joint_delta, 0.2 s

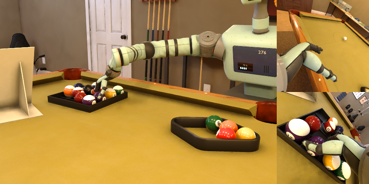R joints 71 72 -46 81 97 -127 150, 607 -467 31, -1 7 -100, 9 -99 -7, 31, tips 66 22 89, 18 74 106, 4 56 106. L joints -39 43 112 141 135 -104 139, 244 472 273, 80 -38 -47, -22 -91 35, 81, tips 13 10 103, 18 -89 104, 3 -89 105. Torso joints 110. Base. Camera 1389 412 379, -73 -63 -27, -66 75 0

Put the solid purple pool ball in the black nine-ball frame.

R500490498492490506497501i500500500
